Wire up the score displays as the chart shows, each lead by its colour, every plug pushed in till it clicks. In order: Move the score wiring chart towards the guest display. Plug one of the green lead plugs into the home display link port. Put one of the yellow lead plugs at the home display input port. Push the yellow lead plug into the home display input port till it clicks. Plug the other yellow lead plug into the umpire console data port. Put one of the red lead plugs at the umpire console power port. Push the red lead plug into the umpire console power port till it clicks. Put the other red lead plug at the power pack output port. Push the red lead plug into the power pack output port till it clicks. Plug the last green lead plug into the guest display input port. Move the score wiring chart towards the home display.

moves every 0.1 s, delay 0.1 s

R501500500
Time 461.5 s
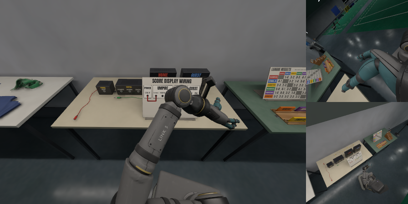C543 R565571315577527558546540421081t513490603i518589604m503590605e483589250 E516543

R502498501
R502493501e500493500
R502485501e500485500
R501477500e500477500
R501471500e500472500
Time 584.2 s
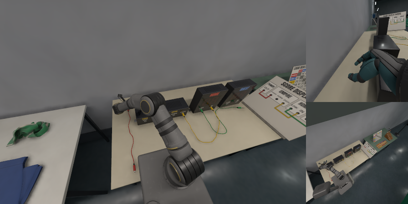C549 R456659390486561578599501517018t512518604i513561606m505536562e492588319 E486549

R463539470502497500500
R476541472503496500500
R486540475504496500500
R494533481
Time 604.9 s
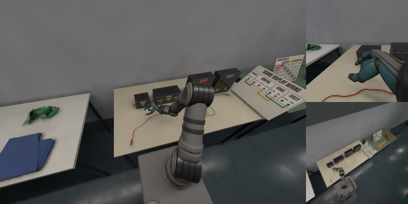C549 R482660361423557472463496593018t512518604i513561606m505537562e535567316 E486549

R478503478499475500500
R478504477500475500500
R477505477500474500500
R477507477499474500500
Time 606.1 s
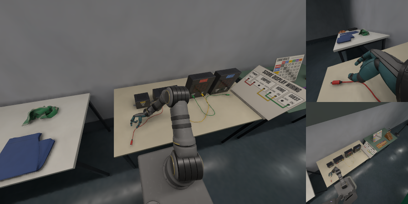C549 R461671337472557423405498533018t512518604i513561606m505537562e518583328 E486549

R486525481500479499500
R489520485500484499500
R493515490500489499500
R496508494
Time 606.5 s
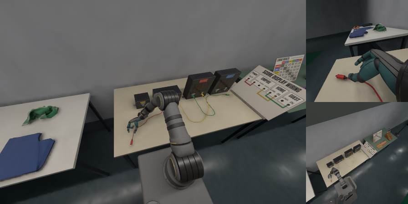C549 R457678331491557418401499510018t512518604i513561606m505537562e511591330 E486549

hold
hold
hold
hold
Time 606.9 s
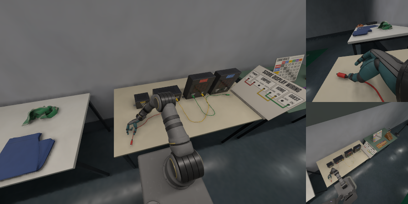C549 R456680330494557418400500507018t512518604i513561606m505537562e510592330 E486549

R502503494
R503508487e504500501
R504512481
R504513479
R503513481
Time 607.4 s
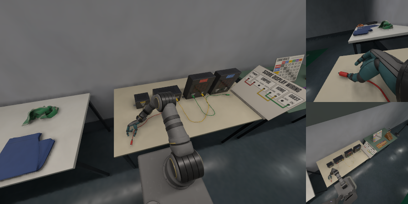C549 R457683326494557418400500507018t512518604i513561606m505537562e511592330 E486549

R502512485
R501510489
R500509492
R500507494
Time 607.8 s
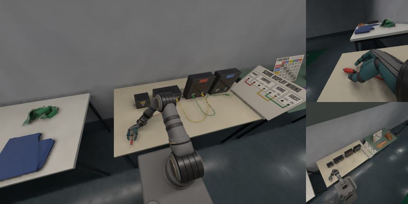C549 R458687321494557418400500507018t512518604i513561606m505537562e511594330 E486549

R500505495
hold
hold
hold
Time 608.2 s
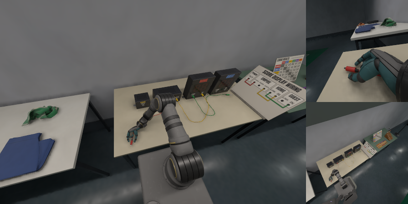C549 R458688319494557418400500507018t512518604i513561606m505537562e511595331 E486549

hold
Rt500505500i500494500
hold
Ri500494500
Rt500504500i500493500
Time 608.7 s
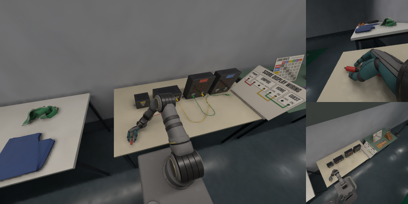C549 R458688319494557418400500507011t513522604i513556606m505537562e511595331 E486549

Rt500504500i500494500
Ri501493500
Rt500504500i501493500
Rt500502500i501496500
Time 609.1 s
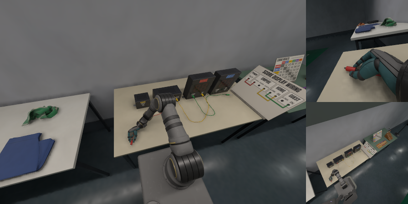C549 R458688319494557418400500507005t513525605i513549606m505537562e511595331 E486549

Rt500506498i501492497
Rt501513496i502487494m500500498
Rt502518493i503483491m500500497
Ri503484493
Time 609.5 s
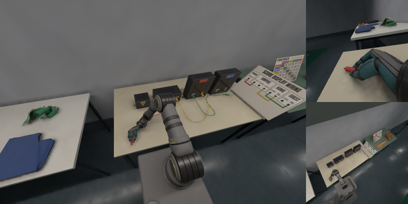C549 R458688319494557418400500507003t513526604i514547605m505537560e511595331 E486549

Rt502518494i502483493m500500497
R500500500i501483493
R500497500i499482492m500500497
R500490500t504515495i496485493
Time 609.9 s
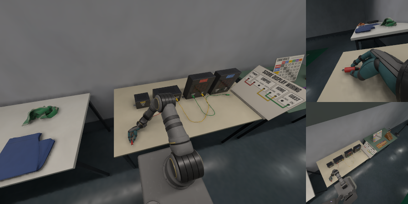C549 R457688319494557418400500507001t511528604i520546606m505537557e510594331 E486549

R501482500t505516495i497483492m500500497
R501475500t507512497i498488495
R501474501t507508498i500493498m500500498
R500478500i501494498m500501498
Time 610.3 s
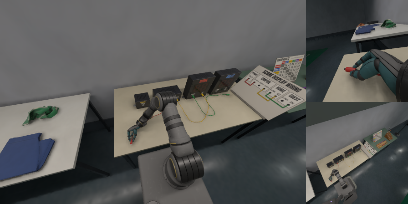C549 R458682319494558418400500507004t514526605i513547606m506537554e511589329 E486549

R500485500t502510497
Rt500509497i501492497
hold
Rt499508498
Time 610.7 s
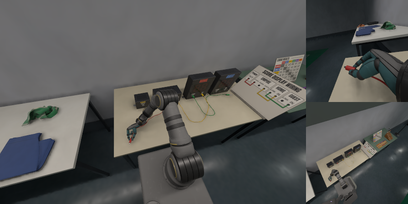C549 R457678319494557418400500507004t516527604i513548606m506538553e511586328 E486549

hold
hold
R501496506500505500500
R500492512499510500500
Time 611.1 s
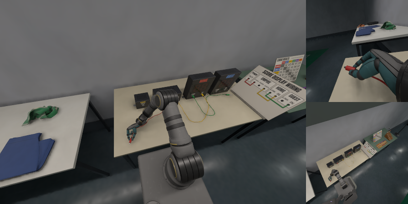C549 R457678319494557418400500508004t515526604i513548606m506538553e512586327 E486549

R500487520499516499500e516489498
R499485524498520499500t498508498
R500484527498523499500
R500485527498524499500
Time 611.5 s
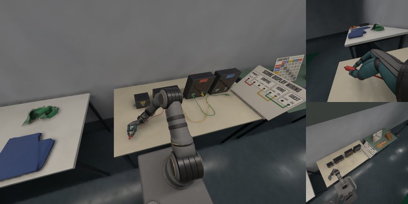C549 R456673326478556420404501528004t514526604i513548606m506538553e517582327 E486549

R501487527498525499500
R502488526498525499500
R502490525498526499500
R503491524498526499500
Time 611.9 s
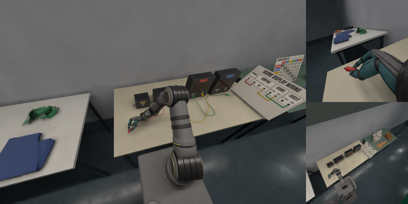C549 R456669335457555428416503553004t513526604i513548606m506538553e521577325 E486549

R504493523498525499500
R505494522498525499500
R505495522498525499500
R505495521498526499500
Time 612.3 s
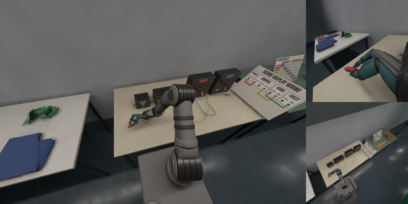C549 R457667343439554442434506575004t513526604i513548606m506538553e525574322 E486549

R506496520498526499500
R506497520499525498500
R507498519499525498500
R507498519499525498500
